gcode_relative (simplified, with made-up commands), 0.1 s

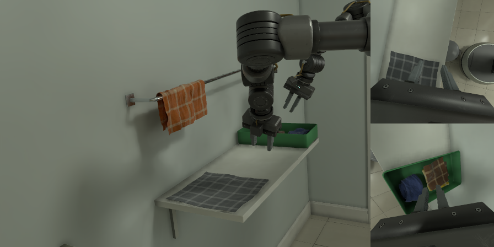R 614 -288 976, 50 0 -87, 87 1 50, 20. L 549 145 956, 24 -42 -88, -97 0 -26, 44. Base. Camera 41 1253 1339, 57 -79 -23, -82 -56 -12

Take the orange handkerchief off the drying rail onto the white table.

T1 G91 G1 X0.0 Y0.0 Z0.0 A0.0 B0.0 C0.0 S22.9
